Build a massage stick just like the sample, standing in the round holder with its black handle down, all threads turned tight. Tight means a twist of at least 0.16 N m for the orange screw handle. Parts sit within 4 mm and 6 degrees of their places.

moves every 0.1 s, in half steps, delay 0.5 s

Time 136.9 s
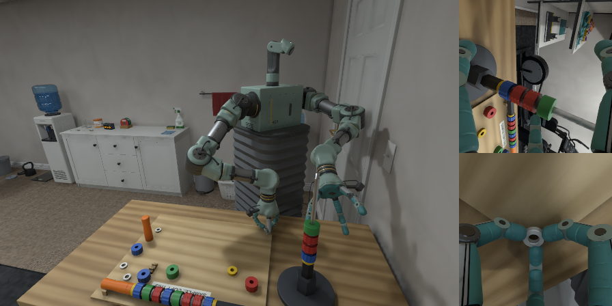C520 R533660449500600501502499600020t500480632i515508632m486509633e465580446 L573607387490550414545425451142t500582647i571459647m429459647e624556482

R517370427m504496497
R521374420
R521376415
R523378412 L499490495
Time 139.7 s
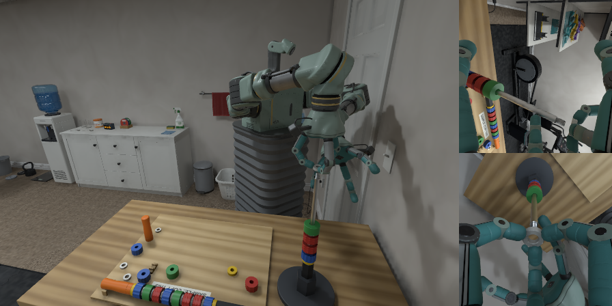C520 R552562380500600501502499600020t500479632i515508632m485508632e508521431 L573575383490550414545425451142t500582647i571459647m429459647e623534482

R500534496
R500540496i497498499m503498498
R499544495t500501500i499499500m501499500
R499542495t500499500i501500500m499500500
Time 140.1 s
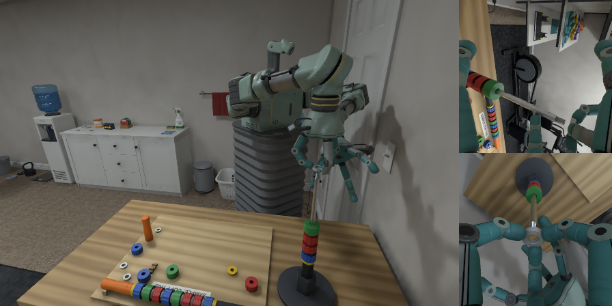C520 R552563381500600501502499600020t500479632i515508632m485508632e508522431 L573575383490550414545425451142t500582647i571459647m429459647e623534482

R500536493t500498500i502501500m498501500
R501524494t500497499i503502499m497502499
Rt500496500i504502500m496502500
Rt500494500i506504500m493504500
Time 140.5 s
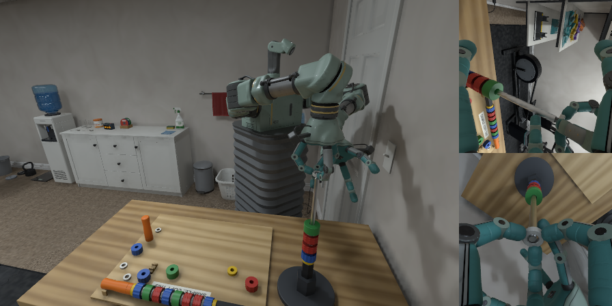C520 R552567381500600501502499600020t500479632i515508632m485508632e506525430 L572575383490550414545425451142t500582647i571459647m429459647e622534482

Rt500497500m494504500
Rt500499500i504503500m496503500
hold
hold
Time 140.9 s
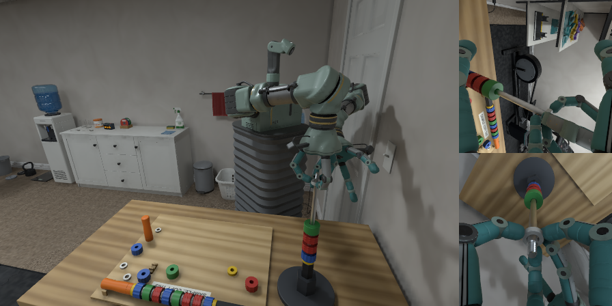C520 R552572381500600501502499600025t500477632i517509632m483509632e505528429 L572575383490550414545425451142t500582647i571459647m429459647e622534482

hold
hold
R501502491 L500502493
hold
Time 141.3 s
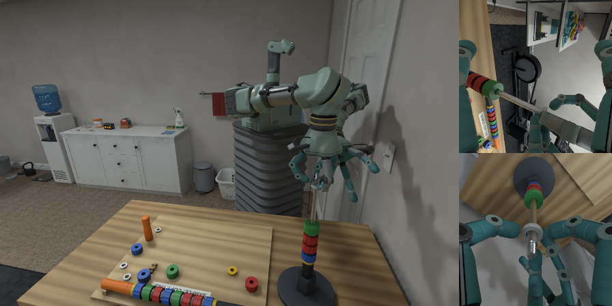C520 R552573381500600501502499600038t500472632i523512632m477513632e505528429 L573575383490550414545425451142t500582647i571459647m429459647e622534482

hold
hold
hold
R499478495 L499530495
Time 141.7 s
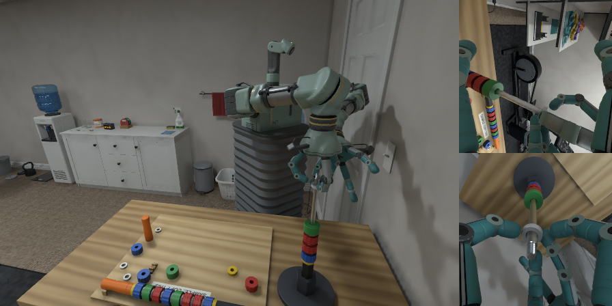C520 R552573381500600501502499600039t500472632i524513632m476514632e505528429 L572575383490550414545425451142t500582647i571459647m429459647e622534482

R499450495 L500560493
R499408495 L500598493
R489388498t500496500i503502500m496502500 L498616492
R453406510t500494502i506504503m494504503 L497612494
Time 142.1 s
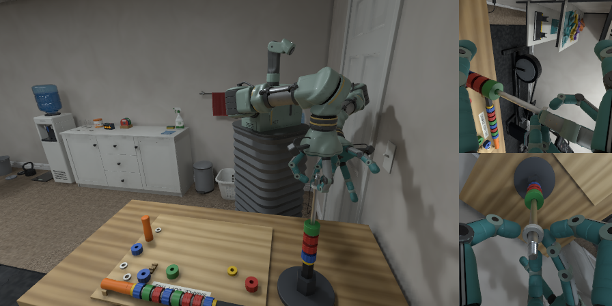C520 R552573380500600501502499600039t500472632i524513632m476514632e505528429 L573574382490550414545425451142t500582647i571459647m429459647e622534482

R411444522 L498596496
R371486531t500497502 L497568501
R353512537i501501501 L495548509
R347530541 L495528516
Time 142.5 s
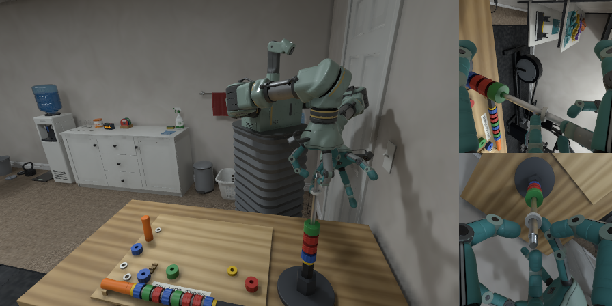C520 R552565380500600501502499600039t500472632i524513632m476514632e508521431 L573583382490550414544425451142t500582647i571459647m429459647e622541481

R353540542 L500516523e547500511
R359548540 L506506517e542492511
R365556537t500500501
R366560536
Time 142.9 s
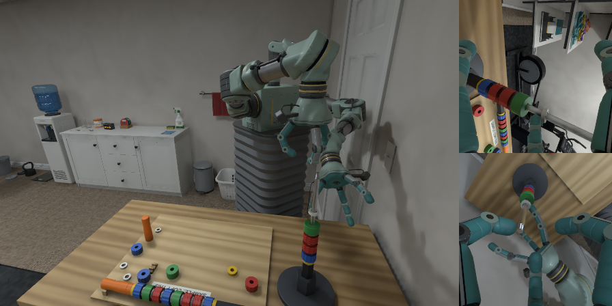C520 R542555384500600500502500600051t500467634i529517635m471517635e497517433 L573596382490550414545425451142t500582647i571459647m429459647e621549481

R364564535
R363568536t500499500
R362570538
R365572537
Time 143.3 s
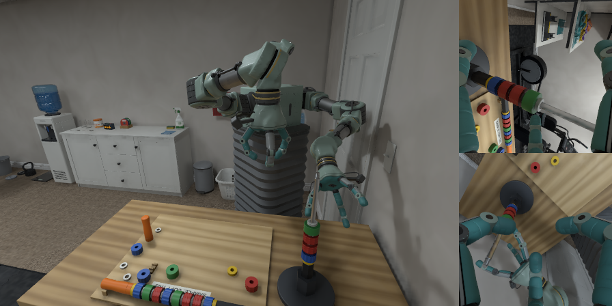C520 R516561392501600500502500600052t500466635i530517635m471517635e468523440 L572599387490550414545425451142t500582647i571459647m429459647e625551482

R368576537
R372582534
R374588533
R377592533
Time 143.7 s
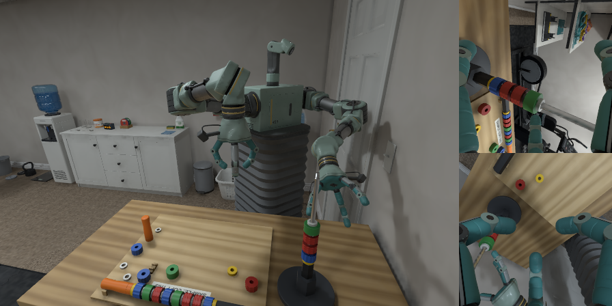C520 R495570398500600501502499600053t500466636i530517635m471517635e450531449 L573599386490550414545425451142t500582647i571459647m429459647e625551482

R380596532
R381600533
R382602531
R385606530
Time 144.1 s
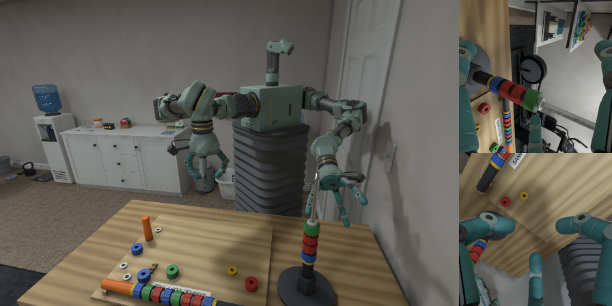C520 R477580404501600500502500600053t500465635i530517635m471517635e440537458 L573599387490550414545425451142t500582647i571459647m429459647e625551482

R389608528e462538577
R391612529e467538573
R393612528e471538569
R393614528e476534560
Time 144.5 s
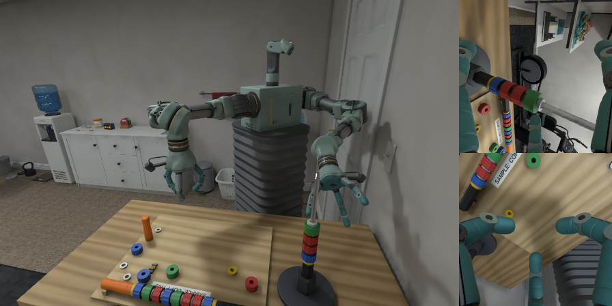C520 R458594409500600501502499600053t500465635i530517635m471517635e430545470 L573599387490550414545425451142t500582647i571459647m429459647e625551482

R393616528e482530552
R393618528e486530540
R395620525
R398626524
